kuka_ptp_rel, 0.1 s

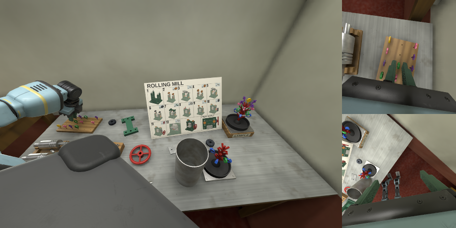R joints 138 37 -82 77 -76 115 -136, 535 -257 384, 0 0 -100, 0 -100 0, 110. L joints 131 103 -117 80 61 -84 104, 228 806 66, -24 38 -89, 84 54 0, 17. Torso joints 426. Base. Head 36 41. Camera 172 50 523, 61 44 -66, 59 -81 0

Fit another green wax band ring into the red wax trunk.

L: PTP_REL {A1 -0.19, A2 -0.35, A3 -0.58, A4 -0.31, A5 0.30, A6 0.63, A7 0.32}
